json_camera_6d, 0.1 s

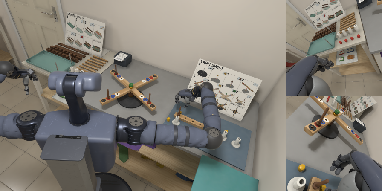R 242 54 1233, -7 71 70, -72 -52 46, 37, tips 15 20 124, 24 73 125, 6 73 125, -10 40 66, -22 39 59. L -630 -55 1102, -7 72 69, -1 69 -72, 96, tips 15 12 123, 21 -106 124, 4 -106 125, -13 -107 122, -28 -104 102. Base. Camera 1009, 7 -72 -69
{"right": {"position": [0.242, 0.054, 1.233], "rotation": [-0.686, 0.475, -0.551, -0.724, -0.515, 0.458], "gripper": 0.037, "thumb": [0.015, 0.020, 0.124], "index": [0.024, 0.073, 0.125], "middle": [0.006, 0.073, 0.125], "ring": [-0.010, 0.040, 0.066], "little": [-0.022, 0.039, 0.059]}, "left": {"position": [-0.630, -0.055, 1.102], "rotation": [0.998, 0.055, 0.038, -0.011, 0.694, -0.720], "gripper": 0.096, "thumb": [0.015, 0.012, 0.123], "index": [0.021, -0.106, 0.124], "middle": [0.004, -0.106, 0.125], "ring": [-0.013, -0.107, 0.122], "little": [-0.028, -0.104, 0.102]}, "base": [0.000, 0.000, 0.000]}

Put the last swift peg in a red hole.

{"right": {"position": [0.242, 0.056, 1.234], "rotation": [-0.687, 0.475, -0.551, -0.724, -0.515, 0.458], "gripper": 0.037, "thumb": [0.015, 0.020, 0.124], "index": [0.024, 0.073, 0.125], "middle": [0.006, 0.073, 0.125], "ring": [-0.010, 0.040, 0.066], "little": [-0.021, 0.039, 0.059]}, "left": {"position": [-0.630, -0.055, 1.102], "rotation": [0.998, 0.056, 0.038, -0.011, 0.694, -0.720], "gripper": 0.096, "thumb": [0.015, 0.012, 0.123], "index": [0.021, -0.106, 0.124], "middle": [0.004, -0.106, 0.125], "ring": [-0.013, -0.107, 0.122], "little": [-0.028, -0.104, 0.102]}, "base": [0.000, 0.000, 0.000]}
